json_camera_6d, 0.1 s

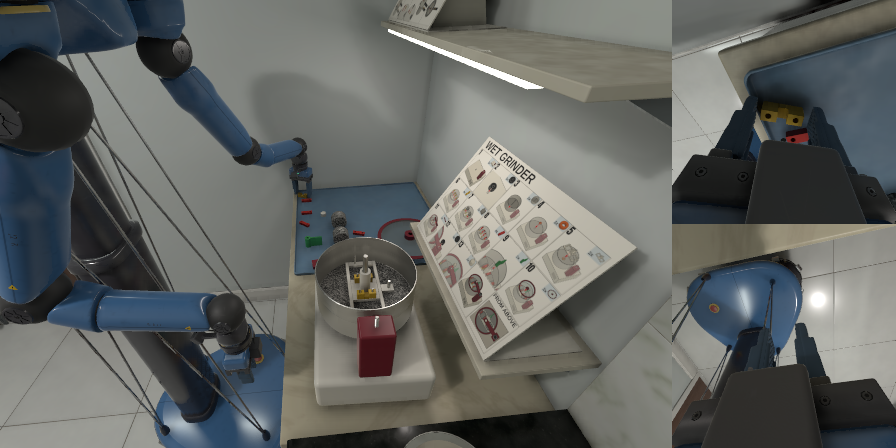R -211 355 743, 3 80 59, 8 59 -80, 26. L -153 -148 1435, 3 80 60, 93 19 -31, 57. Base. Camera 758, -4 -80 -59
{"right": {"position": [-0.211, 0.355, 0.743], "rotation": [0.996, -0.073, 0.046, 0.081, 0.590, -0.804], "gripper": 0.026}, "left": {"position": [-0.153, -0.148, 1.435], "rotation": [0.367, -0.565, 0.739, 0.930, 0.195, -0.313], "gripper": 0.057}, "base": [0.000, 0.000, 0.000]}

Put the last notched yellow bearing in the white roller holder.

{"right": {"position": [-0.211, 0.355, 0.743], "rotation": [0.996, -0.073, 0.046, 0.081, 0.590, -0.804], "gripper": 0.026}, "left": {"position": [-0.153, -0.148, 1.435], "rotation": [0.367, -0.566, 0.739, 0.930, 0.195, -0.312], "gripper": 0.017}, "base": [0.000, 0.000, 0.000]}
